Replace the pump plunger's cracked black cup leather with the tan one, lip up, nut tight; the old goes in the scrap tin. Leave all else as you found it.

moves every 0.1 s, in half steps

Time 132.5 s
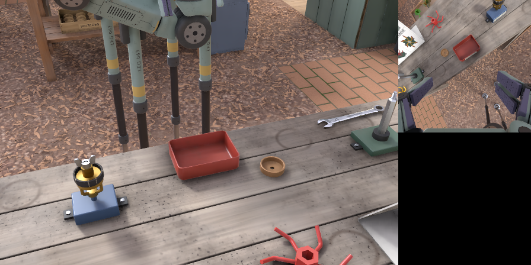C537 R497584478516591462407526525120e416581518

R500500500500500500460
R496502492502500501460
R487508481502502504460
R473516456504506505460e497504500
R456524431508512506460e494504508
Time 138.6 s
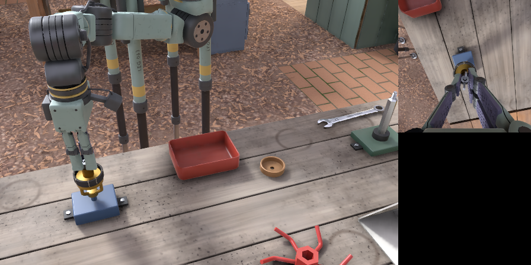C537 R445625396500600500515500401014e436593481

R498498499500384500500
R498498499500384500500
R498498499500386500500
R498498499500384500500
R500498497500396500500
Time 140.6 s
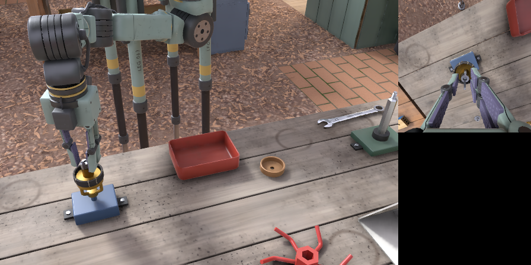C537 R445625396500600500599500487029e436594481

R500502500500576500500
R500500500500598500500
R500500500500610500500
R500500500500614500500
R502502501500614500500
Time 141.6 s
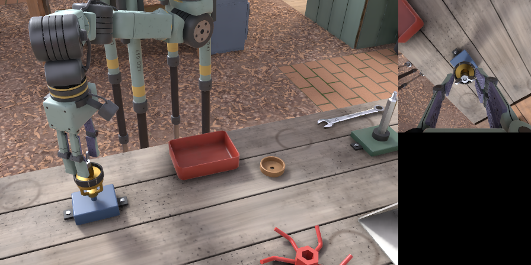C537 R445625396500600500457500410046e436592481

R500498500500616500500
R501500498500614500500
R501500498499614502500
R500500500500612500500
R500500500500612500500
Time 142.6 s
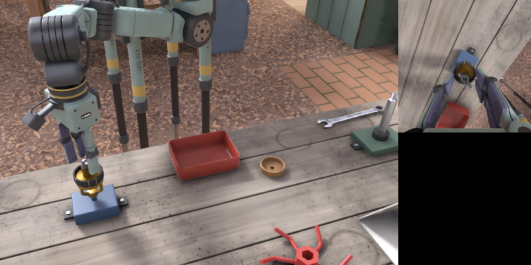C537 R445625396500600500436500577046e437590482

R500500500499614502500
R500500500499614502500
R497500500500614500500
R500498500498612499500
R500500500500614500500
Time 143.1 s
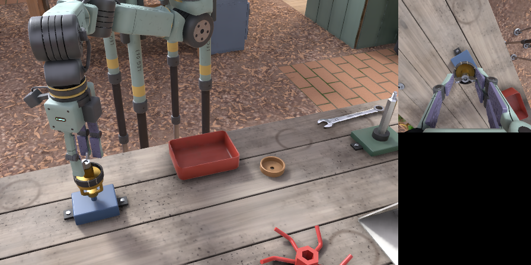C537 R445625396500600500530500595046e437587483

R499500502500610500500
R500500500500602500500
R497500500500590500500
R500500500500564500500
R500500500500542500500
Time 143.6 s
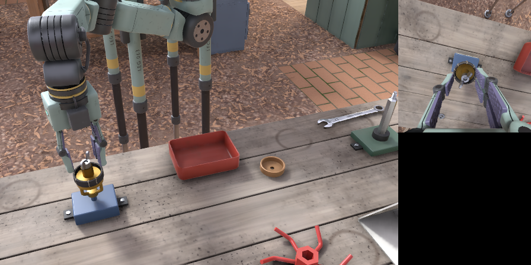C537 R445625396500600500587500549046e438585483

R500500500500520500500
hold
hold
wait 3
R500502500
hold
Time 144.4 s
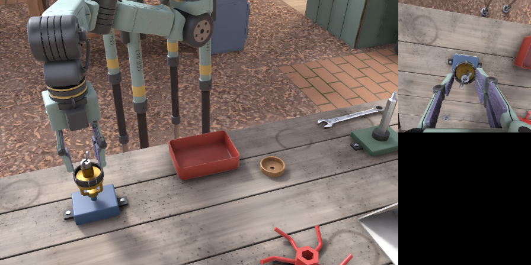C537 R445625396500600500590500544046e438585483

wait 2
R500500500500500500460
R502500501500500500460
R502500501500498500460
R500500500500498500460
R500500500500494500500
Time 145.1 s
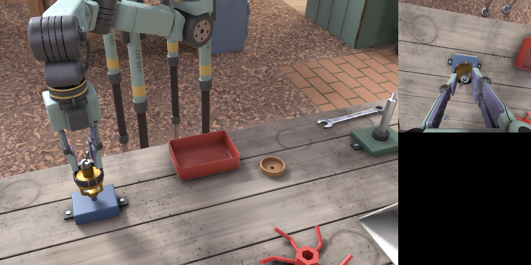C537 R445625396500600500589500545025e438585484

R500500500500486500500
R498500499500464500500
R500500500500440500500
R500500500500416500500
R500498500500400500500
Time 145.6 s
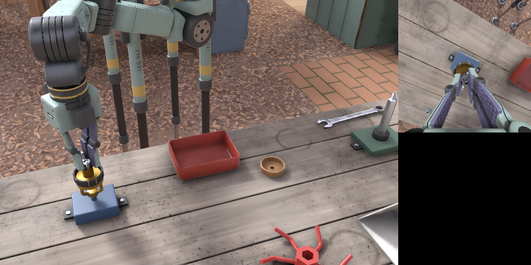C537 R445625396500600500565500576014e437586483

R501498498500390500500
R501498498500388500500
R500498500500388500500
R500498500500388500500
R500498500500388500500
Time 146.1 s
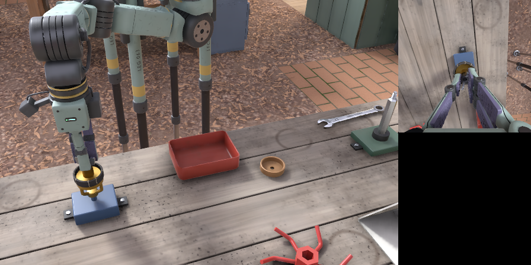C537 R445625396500600499473500596014e436588483

R500498500502388501500
R502498501502390501500
R502498501502390501500
R500498500500388500500
R500498500500388500500
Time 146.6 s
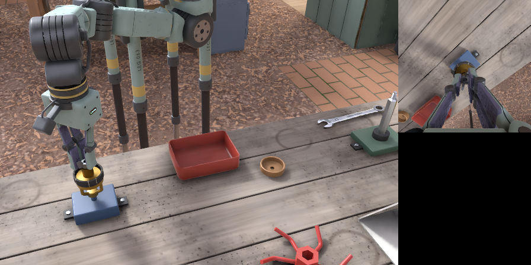C537 R445625396500600500405500531014e436590482

R500498500500388500500
R500498500502388501500
R500498500502386501500
R499498502500388500500
R499498502500386500500
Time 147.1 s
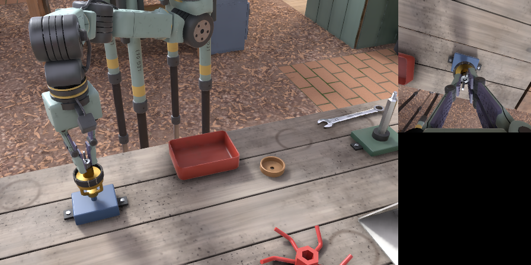C537 R445625396500600500422500438014e436592482

R499498502500388500500
R499498502500388500500
R499498502500390500500
R499498502500388500500
R500498500500388500500
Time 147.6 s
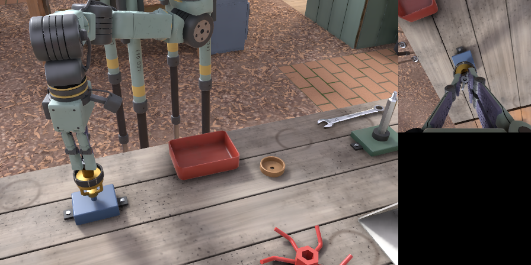C537 R445625396500600500508500400014e436593482

R498498499500386500500
R498498499500390500500
R498498499500386500500
R498498499500392500500
R498498499500402500500
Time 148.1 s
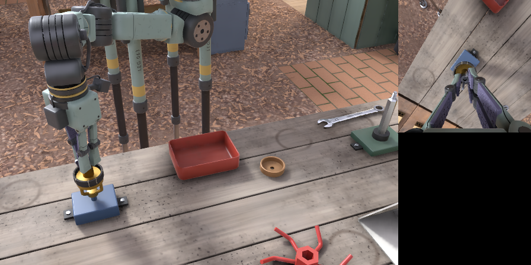C537 R445625396500600500588500452014e436594481

R498498499500416500500
R500498500500436500500
R500498500500460500500
R500498500500480500500
hold
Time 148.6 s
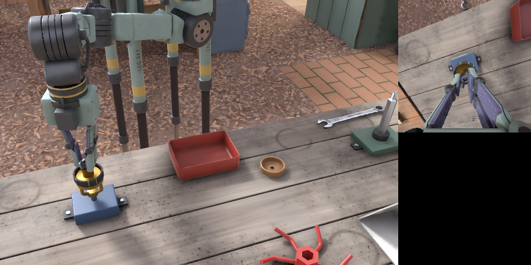C537 R445625396500600500600500499014e436594481

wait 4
R498496499
hold
hold
R500500500
hold
hold
hold
R500498500500504500532
R498498499500510500500
R498496499500526500500
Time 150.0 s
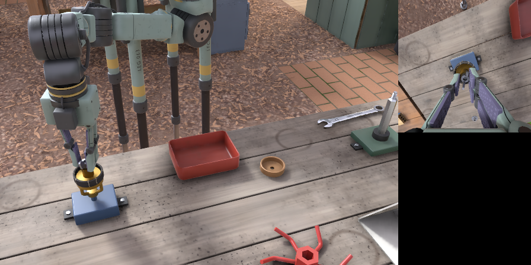C537 R445624396500600500600500494021e436594481

R500498500500546500500
R502500501500576500500
R502502501500600500500
R500500500500610500500
R500500500500614500500
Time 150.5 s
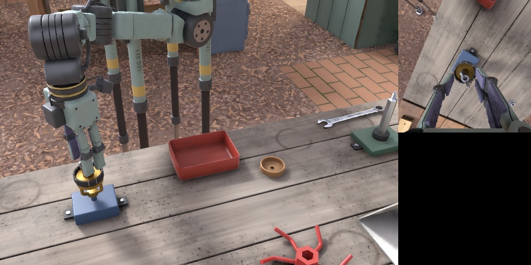C537 R445624396500600500568500427046e436593481

R500500500500614500500
R502500501500614500500
R502500501500612500500
R500500500500612500500
R500500500498612499500
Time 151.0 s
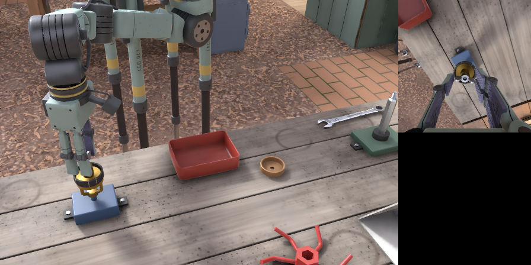C537 R445624396500600500475500403046e436592481

R501500498498616499500
R500500500500612500500
R501500498500612500500
R500500500500614500500
R500500500500614500500
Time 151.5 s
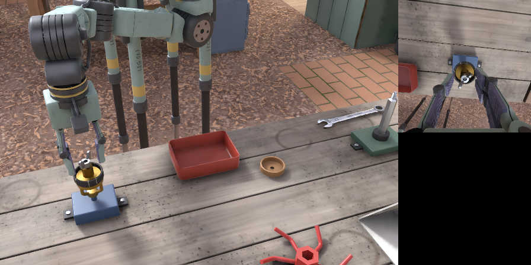C537 R445624396500600500405500469046e436590482

R500498500500612500500
R501500498500614500500
R500500500500612500500
R498500499500614500500
R498500499500612500500
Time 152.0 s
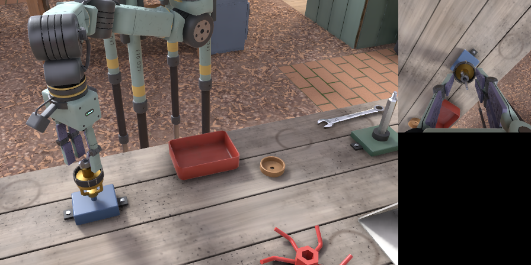C537 R445624396500600500423500563046e437588482

R500500500500612500500
R500500500499612502500
R500500500500612500500
R498500499500614500500
R498500499500612500500
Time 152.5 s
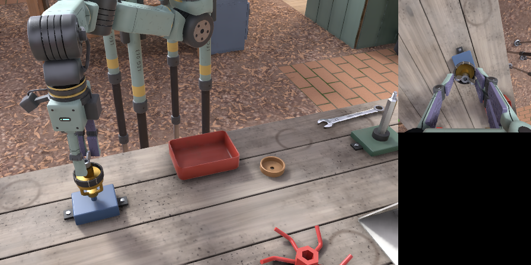C537 R445624396500600500511500599046e438586483

R500498500500612500500
R499498502500612500500
R499500502500602500500
R499500502500588500500
R500500500500562500500
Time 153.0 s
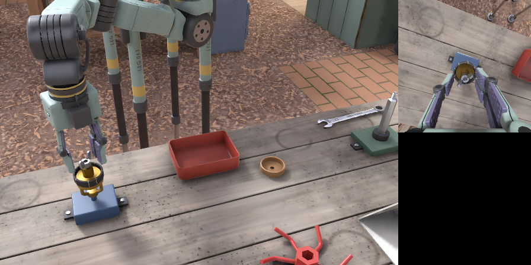C537 R445624396500600500584500555046e438583484

R500500500500540500500e498502499
R500500500500520500500
hold
R500500500
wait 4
R500502500
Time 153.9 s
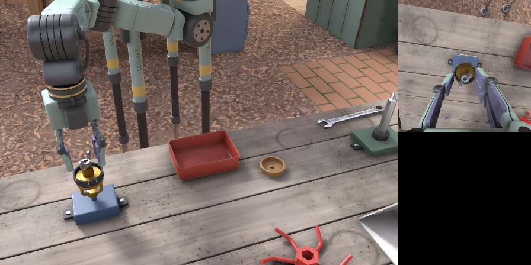C537 R445624396500600500590500544046e438584484

hold
hold
hold
R500500500500500500460
R500500500500498500460
R500500500500498500460
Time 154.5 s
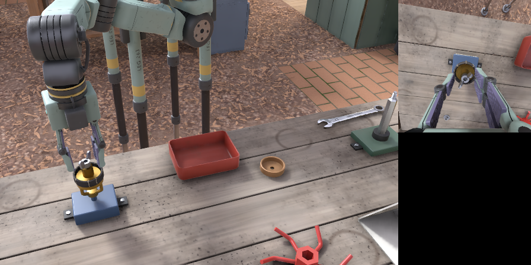C537 R445625396500600500590500544040e438584484

R500500500500498500460
R500500500500494500500
R497500498499486502500
R498500496499464502500
R501498498500442500500
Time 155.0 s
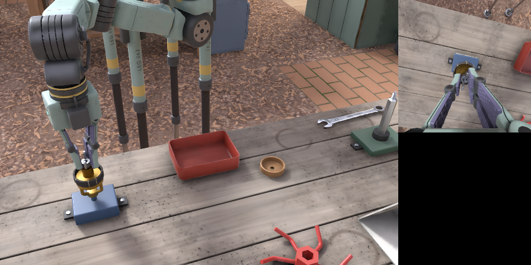C537 R445625396500600500584500555015e438584484

R500498497500416500500
R501498498500398500500
R501498498500390500500
R501498498500388500500
R501498498500386500500
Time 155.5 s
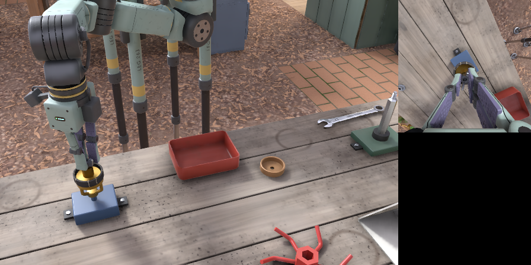C537 R445625396500600500513500599014e437586483

R501498498500386500500
R503498500500388500500
R502498501500386500500
R502498501500388500500
R502498501502388501500
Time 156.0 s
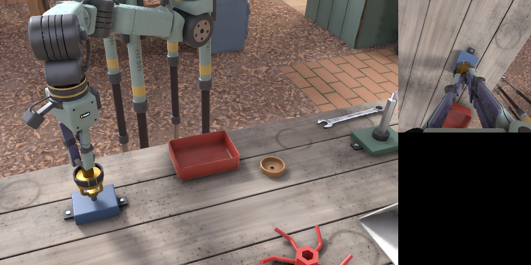C537 R445625396500600500425500566014e436588483

R502498501502386501500
R502498501500388500500
R500498503500390500500
R499498502500390500500
R499498502500386500500
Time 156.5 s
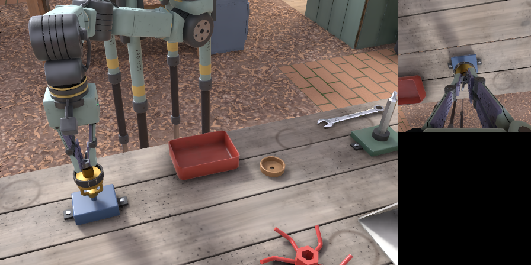C537 R445625396500600500404500472014e436590482

R499498502500388500500
R499498502500388500500
R499498502500390500500
R499498502500388500500
R499498502502388501500
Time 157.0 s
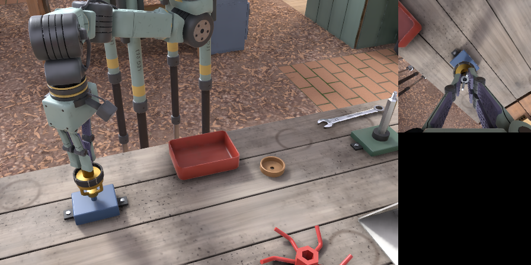C537 R445624396500600500470500405014e436592482

R497498500500386500500
R497498500500388500500
R497498500500386500500
R498498499500388500500
R498498499500388500500
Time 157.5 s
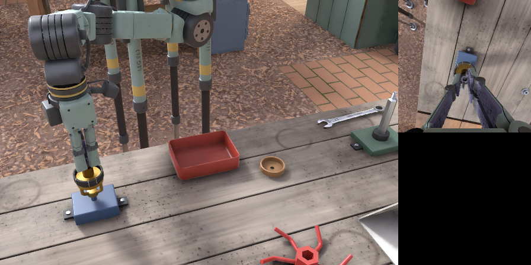C537 R445624396500600500563500422014e436593481

R498498499500388500500
R498498499500400500500
R498498499500414500500
R498498499500440500500
R498498499500460500500
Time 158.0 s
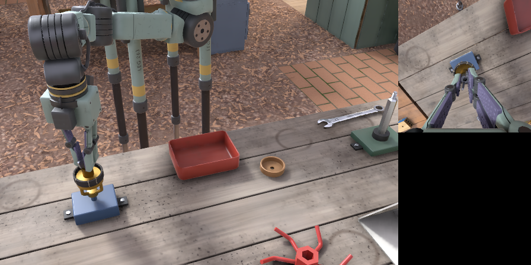C537 R445624396500600500600500491014e436593481

R498498499500480500500
hold
hold
R500500500500500500500
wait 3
R498500499500504500532
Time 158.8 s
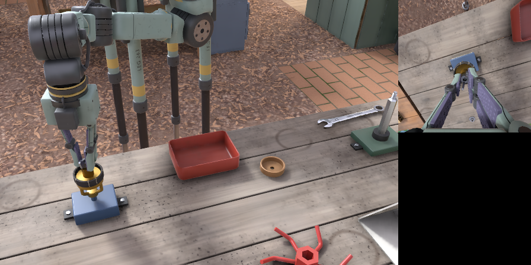C537 R445624396500600500600500501014e436594481

R498498499500512500500
R500498500500528500500
R503500500500548500500
R500502500500576500500
R500500500500598500500
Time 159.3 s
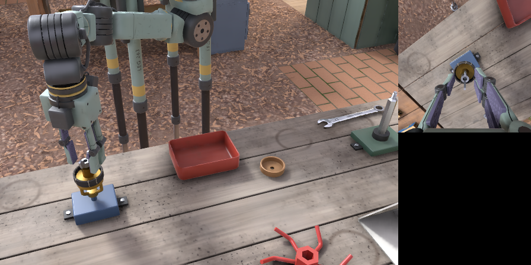C537 R445624396500600500594500467046e436593481

R500500500500608500500
R502500501500614500500
R502500501500616500500
R500498500499614502500
R500498500499612502500
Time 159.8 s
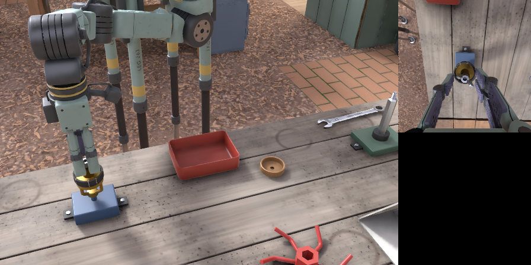C537 R445624396500600500524500403046e436592482

R500500500500612500500
R500500500498614499500
R500500500498612499500
R500500500500614500500
R501500498500614500500
